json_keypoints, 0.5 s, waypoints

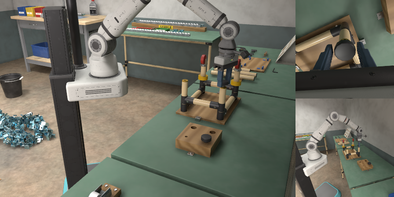R 559 -350 190, -1 1 -100, -86 -50 0, 47. Base. Camera 26 -1390 614, 17 90 -40, 98 -19 -2
{"arm": {"points": [559.7, -351.2, 309.5, 587.5, -333.4, 189.3, 529.5, -367.2, 189.7]}, "base": [0.0, 0.0, 0.000]}

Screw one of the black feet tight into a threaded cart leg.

{"arm": {"points": [559.3, -351.2, 309.5, 583.5, -353.6, 189.2, 532.4, -346.7, 189.9]}, "base": [0.2, 0.0, 0.000]}
